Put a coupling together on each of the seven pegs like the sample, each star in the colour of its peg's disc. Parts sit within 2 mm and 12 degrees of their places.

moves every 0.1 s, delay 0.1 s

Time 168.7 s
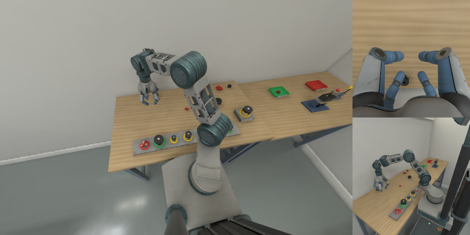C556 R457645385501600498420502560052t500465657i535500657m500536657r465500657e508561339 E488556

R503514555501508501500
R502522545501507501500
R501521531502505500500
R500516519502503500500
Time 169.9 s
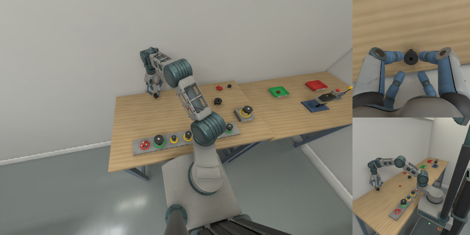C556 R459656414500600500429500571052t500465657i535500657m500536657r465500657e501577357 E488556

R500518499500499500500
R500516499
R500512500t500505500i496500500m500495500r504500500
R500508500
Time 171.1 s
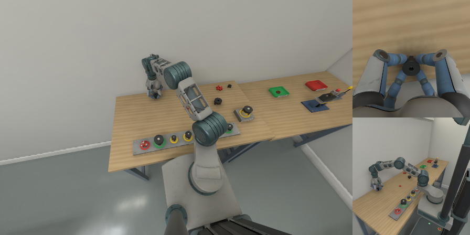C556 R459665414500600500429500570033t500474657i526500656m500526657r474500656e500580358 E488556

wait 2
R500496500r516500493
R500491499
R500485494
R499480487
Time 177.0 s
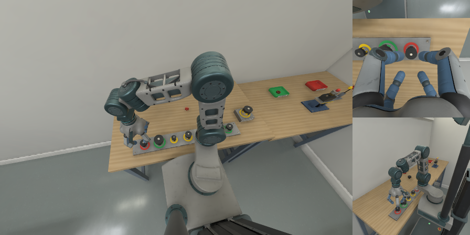C556 R452638313500600500417500555051t500465658i535500658m500535657r465500657e520548311 E488556

B482500521
B470499535
B459498547
R500500498 B451498556
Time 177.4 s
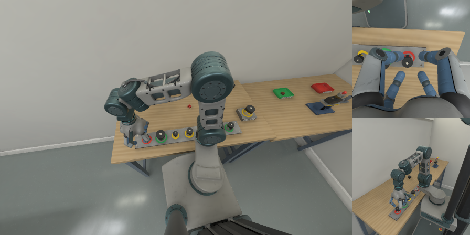C556 R452638313500600500417500556051t500465658i535500658m500535657r465500657e520548311 E488556

B445497562
R500499499 B441497567
B441496568
B443497566
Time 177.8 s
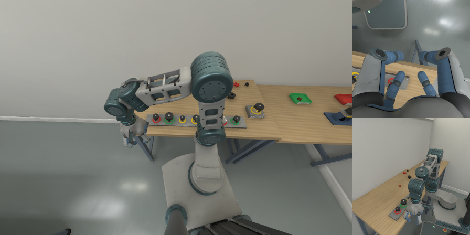C556 R452638312500600500417500555051t500465658i535500658m500535657r465500657e520548311 E488556

B449497559
B457498550
B466498539
B477499525
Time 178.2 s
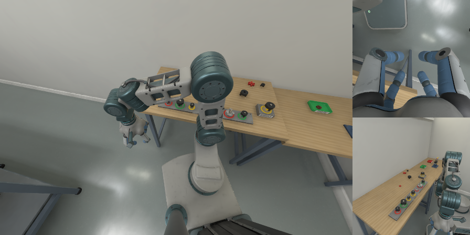C556 R452638313500600500417500555051t500465658i535500658m500535657r465500657e520548312 E488556

B490500510
R501501503
hold
hold
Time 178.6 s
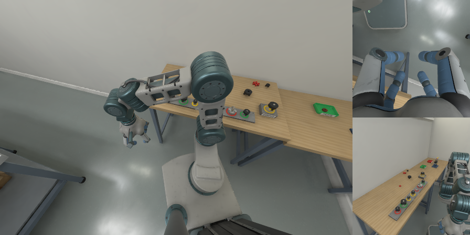C556 R452638313500600500417500556051t500465658i535500658m500535657r465500657e520548311 E488556

hold
hold
hold
hold
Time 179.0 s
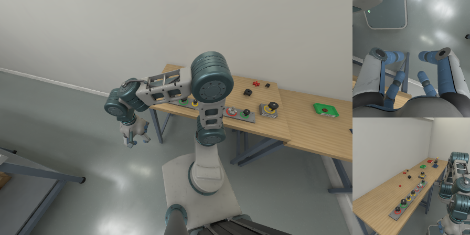C556 R452638313500600500417500555051t500465658i535500658m500535657r465500657e520548311 E488556

hold
hold
B500500498
B500500493
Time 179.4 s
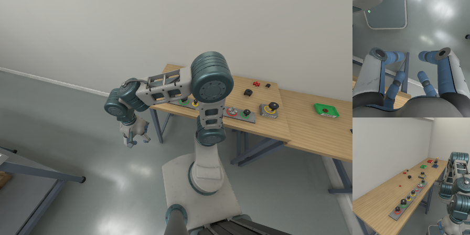C556 R452638313500600500417500555051t500465658i535500658m500535657r465500657e520548311 E488556

B500500483
B501500473
B501500463
R501500501 B501500456
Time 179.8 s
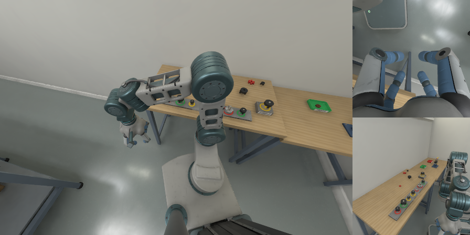C556 R452638313500600500417500555051t500465658i535500658m500535657r465500657e519548311 E488556

B500500449
B501500442
B501500436
R500500501 B501500431
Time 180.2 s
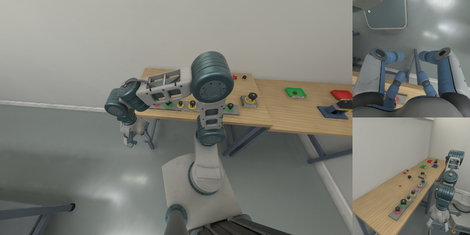C556 R453638313500600500417500555051t500465658i535500658m500535657r465500657e519548311 E488556

B501500427
B501500423
B501500422
B501500421
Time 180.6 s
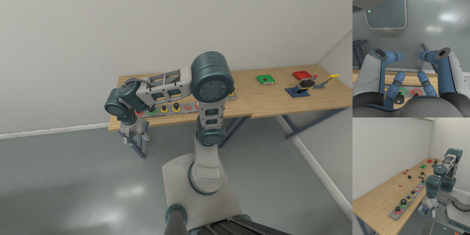C556 R453638313500600500417500555051t500465658i535500658m500535657r465500657e520548311 E488556

B501500422
B501500424
B501500427
B501500430
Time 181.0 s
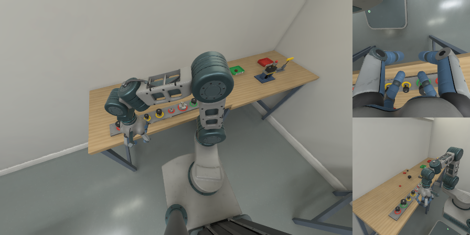C556 R453638313500600500417500555051t500465658i535500658m500535657r465500657e519548311 E488556

B501500435
B501500442
B501500450
B501500457
